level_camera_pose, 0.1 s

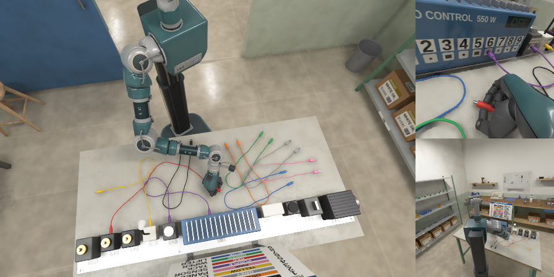R 63 1146 189, 34 91 -23, -56 0 -83, 3, tips 18 33 107, 18 57 108, 7 44 74, -10 40 66, -21 39 60. Base. Camera 1142, 1 92 39, 100 -1 0
R516786297534591477444500417003t500500500i500500500m500500500r500500500l500500500 B500500500

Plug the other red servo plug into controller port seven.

R516787297534591477444500417000t501506496i502494496m500500497r500500497l500501497
